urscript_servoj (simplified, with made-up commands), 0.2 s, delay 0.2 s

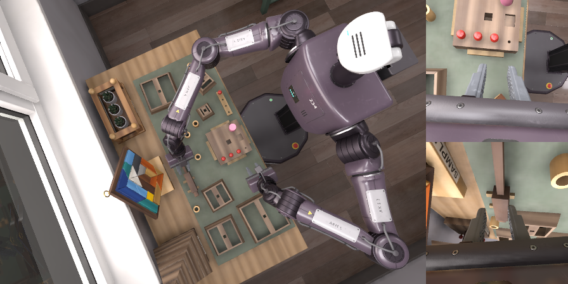R joints 81 18 -95 60 -47 16 42, 641 26 92, 16 58 -80, -98 0 -20, 32. L joints 117 73 -122 131 -53 19 61, 367 150 170, -1 -53 -85, -100 0 1, 31. Torso joints 687. Base. Camera 520 84 1191, -5 -11 -99, -90 44 0
right: servoj([1.4151, 0.3172, -1.6568, 1.0489, -0.8241, 0.2734, 0.7305])
right: rq_move(182)
left: servoj([2.0374, 1.2711, -2.1333, 2.2837, -0.9212, 0.3236, 1.0642])
left: rq_move(184)
set_torso([0.687])
set_base([0.000, 0.000, 0.0000])

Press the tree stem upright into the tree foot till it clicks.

right: servoj([1.3809, 0.2998, -1.6689, 1.0069, -0.7964, 0.2776, 0.7036])
left: servoj([2.0373, 1.2703, -2.1333, 2.2829, -0.9209, 0.3238, 1.0643])
set_base([0.000, 0.000, 0.0001])
